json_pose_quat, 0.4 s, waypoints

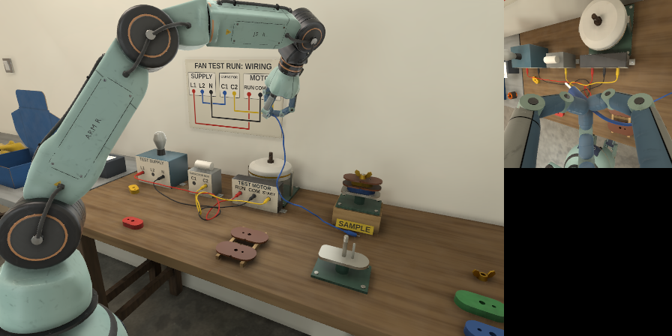R 500 -206 347, 31 44 -85, -46 -71 -53, 1, tips 0 -8 129, 8 2 133, -9 2 133. Base. Camera -288 -529 489, 85 41 -34, 44 -90 1
{"arm": {"position": [0.500, -0.206, 0.347], "rotation": [0.264, -0.920, 0.277, -0.089], "gripper": 0.001, "thumb": [0.000, -0.008, 0.129], "index": [0.008, 0.002, 0.133], "middle": [-0.009, 0.002, 0.133]}, "base": [0.000, 0.000, 0.000]}

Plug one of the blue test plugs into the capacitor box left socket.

{"arm": {"position": [0.500, -0.207, 0.347], "gripper": 0.000, "thumb": [0.000, -0.004, 0.127], "index": [-0.006, -0.003, 0.122], "middle": [0.006, -0.003, 0.122]}, "base": [-0.004, 0.052, 0.000]}
